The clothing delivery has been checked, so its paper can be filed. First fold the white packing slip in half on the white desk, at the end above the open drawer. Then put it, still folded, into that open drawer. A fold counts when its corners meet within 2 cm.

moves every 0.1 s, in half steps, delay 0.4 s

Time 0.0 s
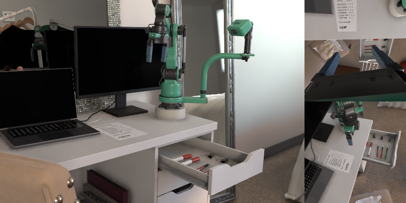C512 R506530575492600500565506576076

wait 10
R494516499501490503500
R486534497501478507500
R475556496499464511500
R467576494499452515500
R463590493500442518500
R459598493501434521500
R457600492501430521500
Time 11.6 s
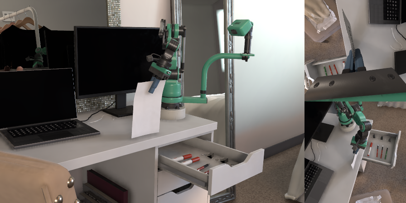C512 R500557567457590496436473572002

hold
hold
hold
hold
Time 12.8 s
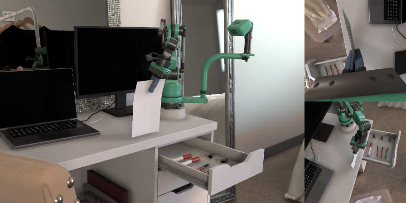C512 R499558567458591496436473572002

R522550475527500523500
R515556483521500520500
R504560497513500513500
R490562511506500505500
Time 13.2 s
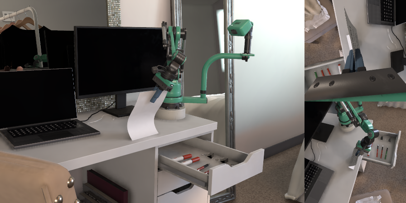C512 R502567564446584509441455567002

R474552529
R464538540
R467524539
R476514530
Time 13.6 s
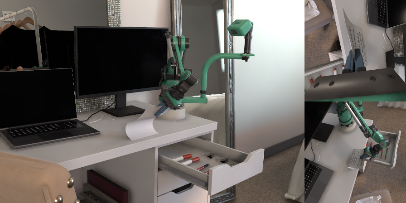C512 R505579560435573522449437558002

R487506516
hold
hold
hold
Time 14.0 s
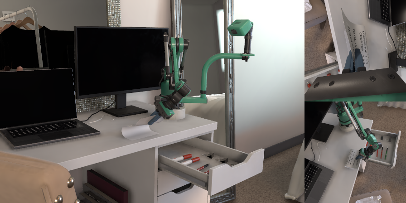C512 R499588568435572522449436558002

R492502507
R485504517502498501500
R478506525
R474506529500500500512
R476508526
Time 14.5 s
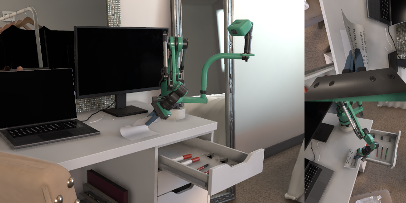C512 R497589570435572522449436558002

R484508519500500500530
R494510508496500498500
R504512497494500495540
R510514489489500490525
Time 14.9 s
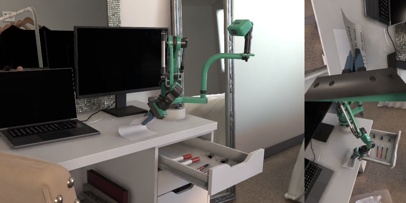C512 R492590575434572522449436557002

R512516486485500486513
R511514488480500481500
R510514489476500477504
R510514489472502472500
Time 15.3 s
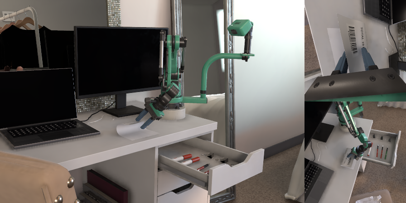C512 R491592577436574520448438559040

R510512489470502471500
R506510492468500470500
R504508496472500472500
R502508496474500471500
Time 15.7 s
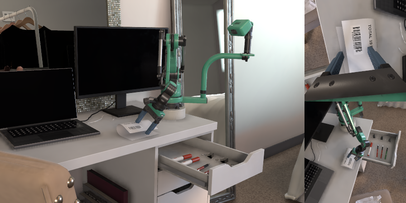C512 R493595574447584509440455567057

R501508498475500474500
R500508500478500478500
R500508500480500478500
R500506500484500483500
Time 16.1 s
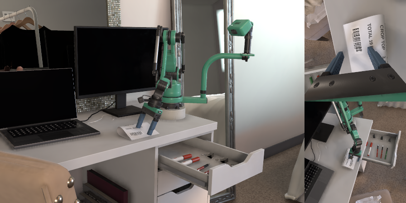C512 R495598572466594489434485574057

R499504502490500488489
R496502504
R494504508499500497470
R489506512500500500500
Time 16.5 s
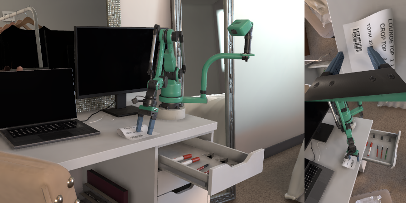C512 R495600572484595473434510574057

R488506514502500501483
R488504514
R490504511502500501500
hold
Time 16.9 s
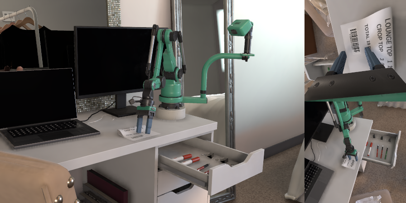C512 R494600573489594468435517574034

hold
hold
R498506499512500511500
R498510499523500521500
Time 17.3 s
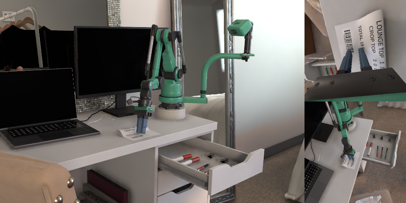C512 R492601576489594469435516574016

R500508500528500525500
R499504502526500524511
R496502504515500514500
R492504507504500504531
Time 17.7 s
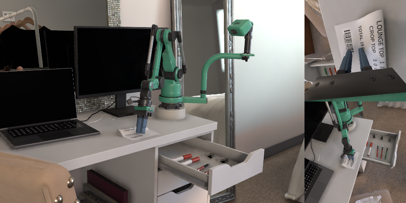C512 R491601576486595472434512574016

R487504513500500500500
R485502517499500497537
R487504513
R491506509500500500504
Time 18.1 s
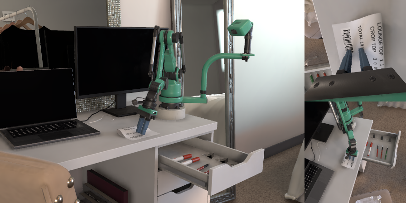C512 R491601576471595488434489574017

R495506506
R496506503500500500500
R497506501492500494500
R498508499484500487500
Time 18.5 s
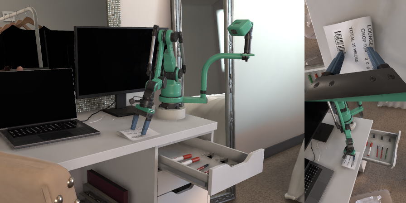C512 R489601579473595487434491574055

R498506499488500489500
R500500500
R500484500
R496468496
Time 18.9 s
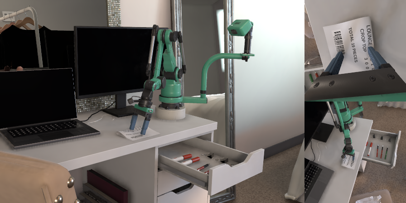C512 R488601580476596483433496575059

R480464483495502502500
R463476470491502504500
R465500471494502504500
R475522478496502503500
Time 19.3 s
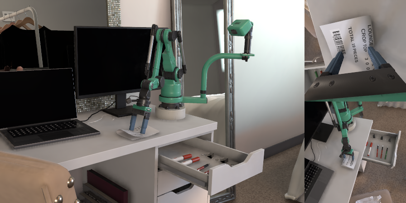C512 R488600580480596478433503575059

R488532489
R496530498
R500518500
R500504500
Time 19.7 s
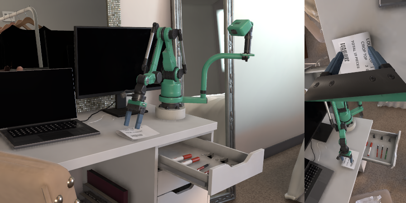C512 R482595575478594475434505575059

R500486500
R505466503
R524464519505500494500
R545476539512498486500
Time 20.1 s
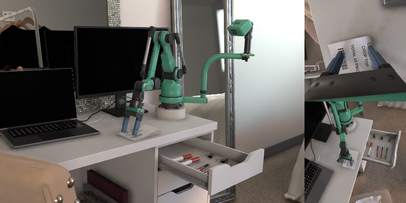C512 R480601574477594474435505576059

R559490552514498482500
R561500553515498483500
R548514542513500487500
R529528526507500490500
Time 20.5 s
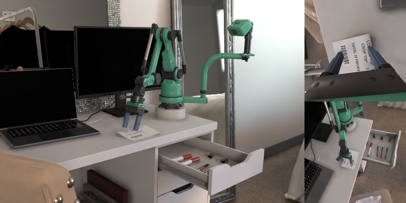C512 R483595575479595476435505576059

R514534512503500495500
R504532504
R500520500
R498506499
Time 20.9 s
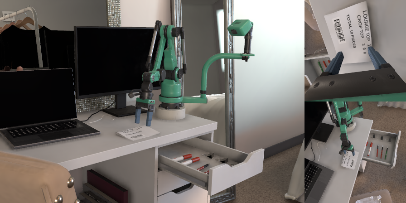C512 R494595586490598485435505576059

R498490499
R500474496498500499505
R500464482496500504500
R499462466489500512513
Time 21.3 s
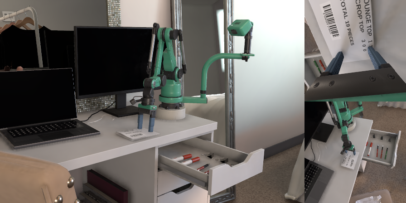C512 R496601587493599487435505576059

R499472448485500517500
R500482437481502520507
R500488446484502519500
R500490460488500514500
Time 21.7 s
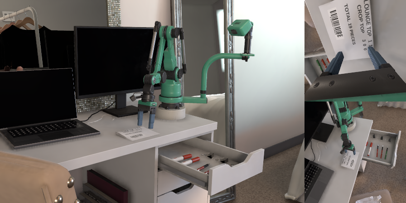C512 R496596586491599486435505576059

R500496478492500507500
hold
hold
hold
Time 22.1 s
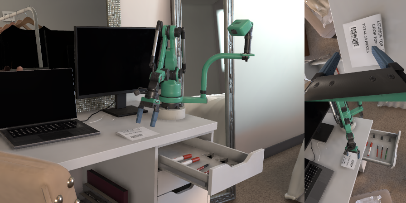C512 R496592574478594475435505576076

R500510500
R498522499502498501500
R498530499
R499532497500498500500
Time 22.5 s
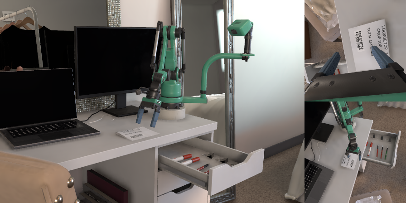C512 R496591571475592471435506575076

R499526497
R500518500
R500514500
R502512496
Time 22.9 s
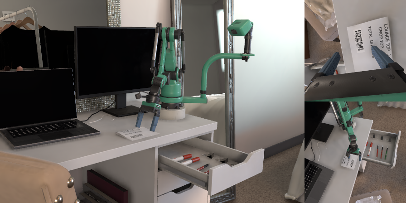C512 R496596571475593472434505575076

R511508488501500498500
R523502476
R532502463502500496500
R538502456502500496500
